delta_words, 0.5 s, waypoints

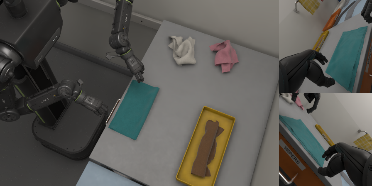R -186 1262 571, 29 93 -22, 90 -35 -26, 28, tips 13 19 105, 20 60 105, 5 60 105, -8 34 55, -18 33 50. L -24 1218 738, 17 99 -2, -59 11 80, 50, tips 12 -8 105, 20 -70 106, 5 -71 105, -8 -34 55, -18 -33 50. Base. Camera 2172, -1 88 47, 100 1 0

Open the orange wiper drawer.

R left 9 down 99 away 58 tipaway 3 ccw 1 tipright 11t500500500m500500500r500500500l500500500 L right 36 up 6 near 85 tipaway 4 cw 35 tipleft 9 open 1t500500500i500500500m500500500r500500500l500500500 B500500500
